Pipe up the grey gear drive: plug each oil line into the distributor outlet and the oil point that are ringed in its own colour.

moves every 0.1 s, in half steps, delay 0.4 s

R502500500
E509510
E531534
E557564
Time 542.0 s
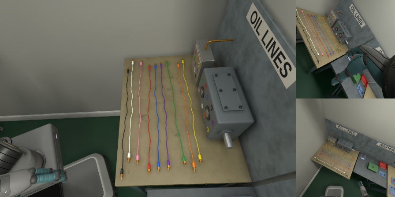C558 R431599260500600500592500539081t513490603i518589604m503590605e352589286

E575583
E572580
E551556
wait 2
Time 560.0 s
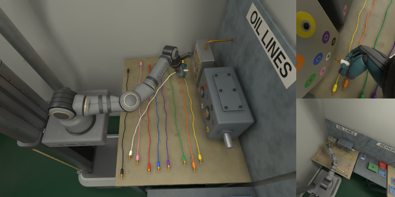C558 R540692418551557564494577436003t516528590i516549592m506538552e467657346

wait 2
R512498500499502496500
R522498501501502492500
R526500501501502492500
R524500501501502494500
R520498499
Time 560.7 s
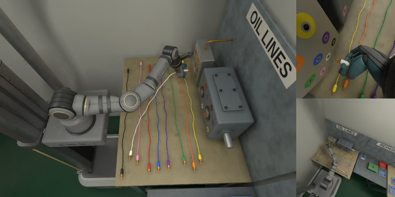C558 R540691418551557564494577436003t516528590i516549592m506538552e467657345

R516498500
R514498498
R512498498
R508498497
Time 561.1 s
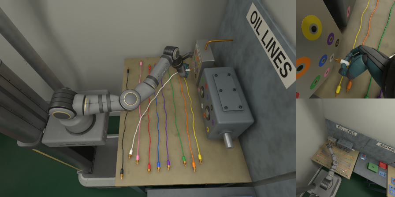C558 R543692418554555563496577436003t516528590i516549592m506538552e467656347

Rt501504499i501494497
Rt501505498i501493495
Rt501506498i501492495
Rt501508497i501491495
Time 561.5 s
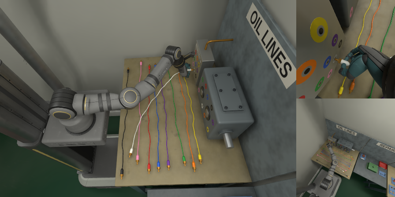C558 R546691419554555563496577436003t515528589i516549592m506538552e467655349

Rt502509496i502491495
hold
R496500497
R486500498
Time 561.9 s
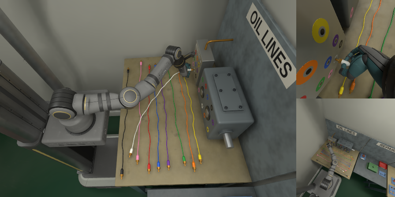C558 R546691419555555563497577436003t515528589i515548591m506538552e467655349

R479500497
R475498497t501508497i500492496
R482498498t501504499i500495498
Ri500496498
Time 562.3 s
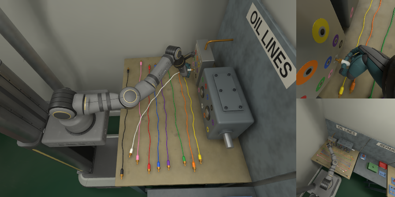C558 R546691419555555563497577436002t515528589i516548591m506538552e467655349

Rt501503499
hold
R498498498
hold
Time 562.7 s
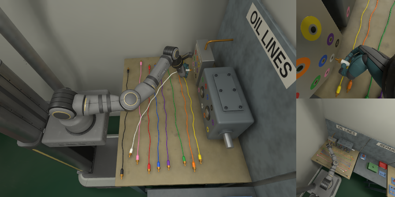C558 R543691418555555563497577436003t516528590i515548591m506538552e467656346

hold
R504500497499496496500
R508502499499494492500
R512502498
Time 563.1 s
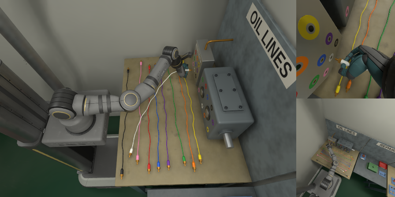C558 R542691418555555563496577436003t516527590i515548591m506538552e467656346

R516500498501496494500
R516500498
R516498498
R512498498
R512498498
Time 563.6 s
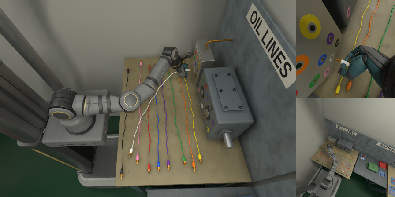C558 R543692419555554564500577436003t516527590i515548591m506538552e467656345

hold
hold
Rt500504499
hold
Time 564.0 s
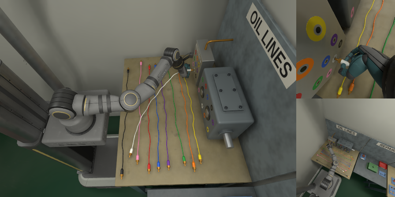C558 R545692418555553565502577436003t516527590i515548591m506538552e467656346

Rt500506498i501494497
Rt500507497
Rt501510496i502491495
R506498499t502515492i503486491m500500501
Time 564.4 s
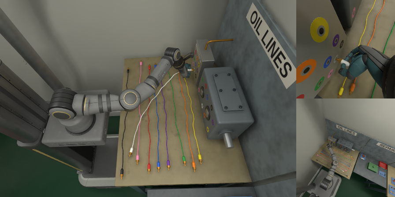C558 R546692419555553565502577436003t516527590i515548591m506538552e467656347

R512498498498502502500t502517490i504484489
R516498498t502518490i503483488
R518498498501502504500
R518498500m500500499
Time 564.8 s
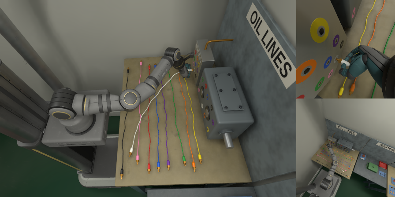C558 R546692418555552565502577436002t515528590i515548591m506538552e467656346

R520498499
R524498499500500500500
R524498499
hold
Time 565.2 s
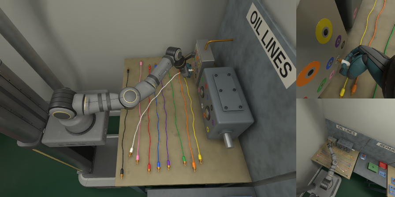C558 R548692419555554564500577436001t514529590i516549591m506538553e467654349

R516498498
hold
hold
hold
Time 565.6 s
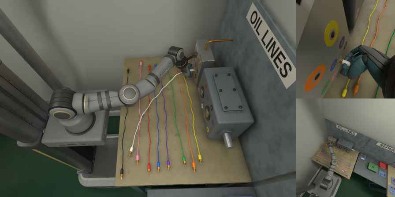C558 R549692419554554564499577436001t513530589i516549591m506538552e467653351

R510498497t504512494i503486492
R506498497t501504498i501495498
R500500498t500499500i501500500
R496498497t500499500i500501500e501510494
R483492490t501498500i500501500
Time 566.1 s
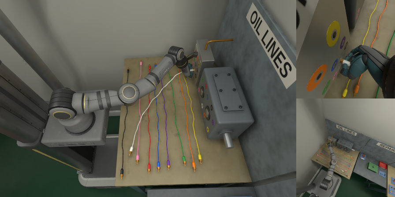C558 R550692419554554564499577436001t512530589i516549591m506538552e467653352

R469482482498498500500t501498500i500502500
R449470478495488495500t500495501i499505499m500500502
R429466481489478489500t501496501i499505500m500499505
R406468488484464484500t502497501e499524415
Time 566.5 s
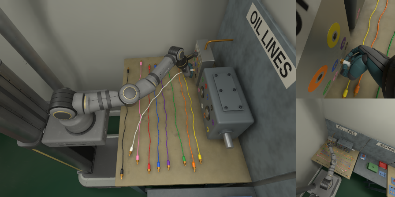C558 R550691419555554564499577436003t511528589i516550592m506538552e467653351

R389474496477452479500m500500505e496524420
R375480504475446475500m500500505e492522426
R370486509472442473500e495500432
R368488511472442473500m500499503e498476440
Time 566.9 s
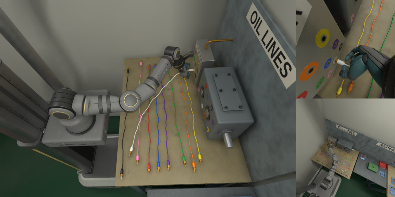C558 R544688416553554565504576435010t512524590i515555591m506538554e468656343

R368492511470440474500e499468446
R368496511471440476500e498470456
R368496511471440476500e498476468
R371496513470440474500e499476476
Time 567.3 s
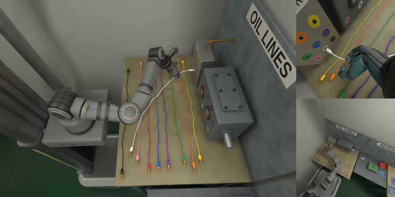C558 R526685417543556571530565430011t514523590i514556592m506537561e467659331

R371496513472440473500e500474486
R371496515472440473500e503470492
R371498515472440473500e504468503
R371502515472442473500e506470515
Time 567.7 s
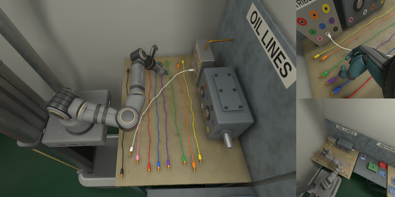C558 R505684419529562573559548436011t514523590i514556592m506536562e467654323

R371506515472442473500
R373514515473442475500
R379520514473444475500
R395530512475448477500
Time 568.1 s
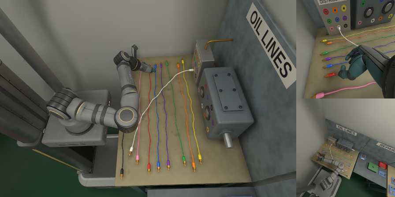C558 R483683421514571569586526455011t514523590i514556592m506536562e467649322

R412538507477456481500
R440542506484468486500
R464540503491480491500
R482528500496490497500
